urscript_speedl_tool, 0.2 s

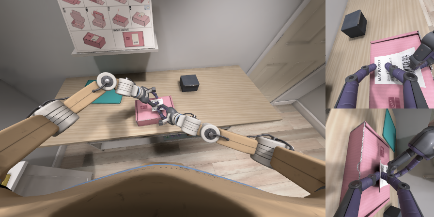R -21 526 339, -58 51 64, -9 -82 57, 0, tips 0 -5 145, 0 6 146. L -37 523 416, 55 77 34, 16 30 -94, 18, tips 0 20 148, 0 -15 147. Base. Head 0 56. Camera 1471, 0 83 56, 100 0 0

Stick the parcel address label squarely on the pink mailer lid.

speedl(in_tool([-0.004, -0.005, 0.014, 0.57, 0.03, 0.28]), a=5) # right
rq_move(255) # right
set_thumb([0.000, 0.000, 0.000]) # right
set_index([0.000, 0.000, 0.000]) # right
speedl(in_tool([-0.002, 0.063, -0.002, 0.00, 0.00, 0.00]), a=5) # left
rq_move(225) # left
set_thumb([0.000, -0.006, -0.004]) # left
set_index([0.000, 0.000, 0.000]) # left
set_base([0.000, 0.000, 0.00])
set_head([0.00, 0.00])
